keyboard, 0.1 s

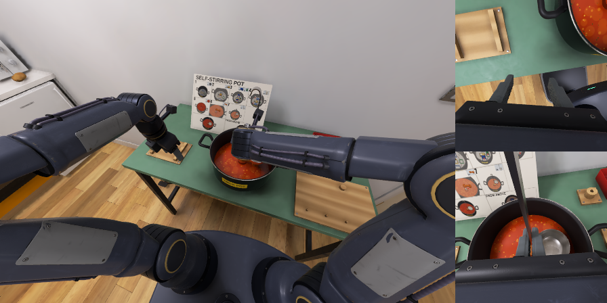R 91 429 421, 21 67 72, 95 5 -32, 3. L -204 440 360, 10 99 14, 84 0 -55, 62. Base. Camera 611, 0 77 64, 100 0 0

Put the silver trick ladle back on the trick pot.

R> a1 f2 w1 x3
